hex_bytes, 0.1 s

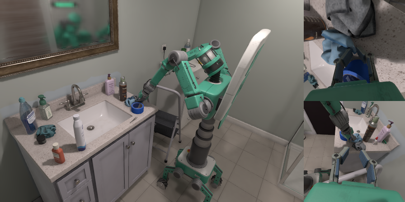R 151 627 1468, -72 42 -55, -60 0 80, 30. L -64 845 1301, -46 87 15, 89 45 11, 14. Base. Camera 1742, 4 53 85, 100 -7 0

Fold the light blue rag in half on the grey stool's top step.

800800800800800800BDB800800800800800800FB6800800800
